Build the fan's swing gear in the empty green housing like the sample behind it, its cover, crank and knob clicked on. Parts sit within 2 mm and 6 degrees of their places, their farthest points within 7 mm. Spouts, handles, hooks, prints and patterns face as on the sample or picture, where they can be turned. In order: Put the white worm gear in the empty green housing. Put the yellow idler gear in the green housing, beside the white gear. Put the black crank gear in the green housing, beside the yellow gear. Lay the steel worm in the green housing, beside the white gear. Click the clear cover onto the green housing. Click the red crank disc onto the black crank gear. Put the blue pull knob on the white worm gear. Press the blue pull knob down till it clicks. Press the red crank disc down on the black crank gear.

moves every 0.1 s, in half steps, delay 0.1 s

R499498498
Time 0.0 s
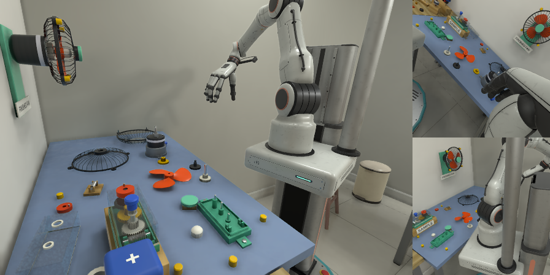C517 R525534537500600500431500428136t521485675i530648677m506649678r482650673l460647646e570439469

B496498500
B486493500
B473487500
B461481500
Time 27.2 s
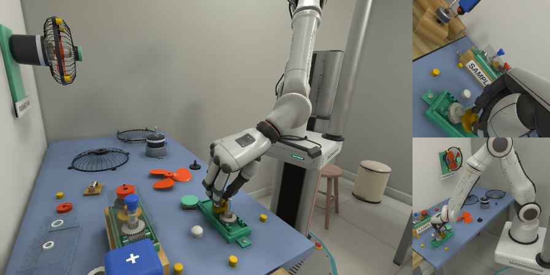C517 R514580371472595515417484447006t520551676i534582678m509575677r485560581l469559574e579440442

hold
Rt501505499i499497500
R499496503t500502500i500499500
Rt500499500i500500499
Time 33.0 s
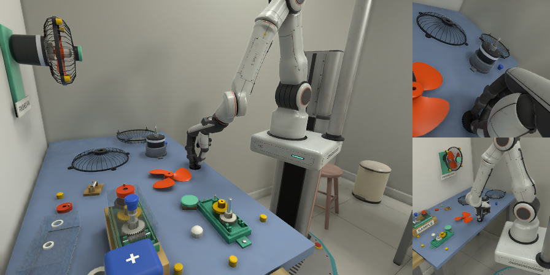C517 R494588451493600503431493572006t521552677i534581679m509579678r486558594l470555585e567437460

Rt501503499i500497499m500499499
Rt500508498i499495499m500499499r500500497l500501498
Rm500500499r500500496l501500496
Rr500500496l501500496
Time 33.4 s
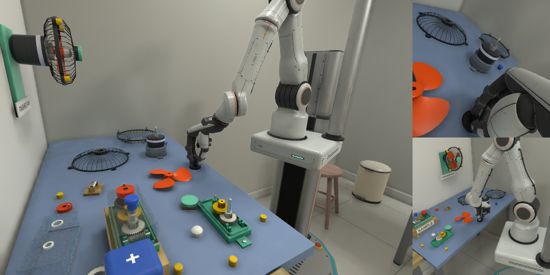C517 R494588451493600503431493572003t520553676i534581679m509576677r486558591l470556582e567437460

R500492500t502505499r500500496l501501496
R501482497500498500500r500500496l500501497
R505468485500492500500i499495498r500501496l500501497
R507460469500486500500
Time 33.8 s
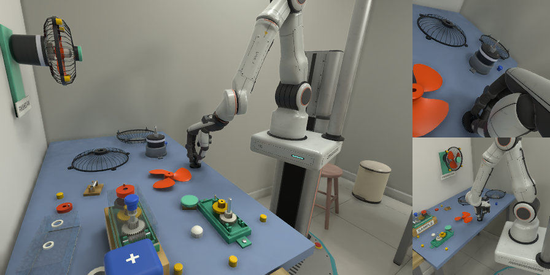C517 R494585450493600503430493571003t520554677i534581679m509576677r486557587l470557578e569436461

R512458448500480500500r500501497l500501498
R516458430500472500500
R519462416500466500500
R520468409499466498500
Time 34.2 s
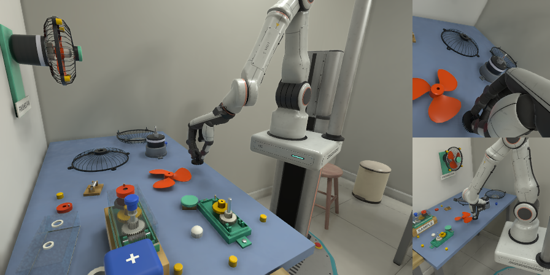C517 R497576437492600502419492558003t520554677i534581679m509576677r486558584l469558576e577433464

R523476403499466498500
R523482403497464499500
R521484404497464499500
R522486401497466499500
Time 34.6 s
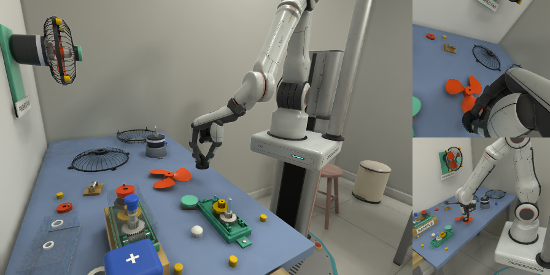C517 R502571417492600501407492535003t520554677i534581679m509576677r486558584l469558576e582433464

R521488400497466499500
R522490401497466499500
R522492406497466499500
R519492409497466499500
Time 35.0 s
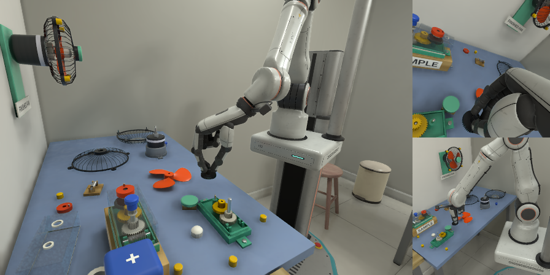C517 R507569392492600499401493508003t520554677i534581679m509576677r486558584l469558576e582434459

R514498426497472499500
R513502444496478500500
R507512469496486500500
R504518488497492499500
